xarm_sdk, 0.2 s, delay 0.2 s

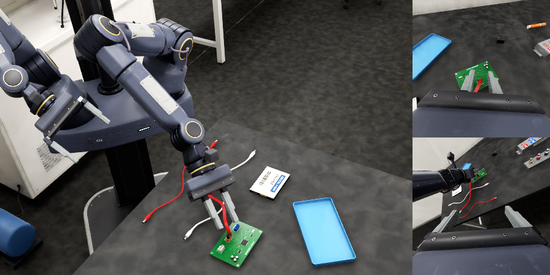R 381 -93 1005, 53 59 -61, 45 -80 -40, 110. L 638 162 868, 78 13 -61, 16 -99 0, 30. Camera 1350 -40 1745, -74 18 -64, 31 95 -8
right.set_servo_cartesian([381.3, -93.2, 1005.0, -146.9, -43.4, 5.0])
right.set_gripper_position(850)
left.set_servo_cartesian([637.6, 162.1, 868.3, 179.9, -52.4, 9.5])
left.set_gripper_position(228)

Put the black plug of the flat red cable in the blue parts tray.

right.set_servo_cartesian([381.3, -93.2, 1005.0, -147.0, -43.5, 5.1])
left.set_servo_cartesian([641.2, 164.2, 840.9, 179.9, -52.4, 9.5])
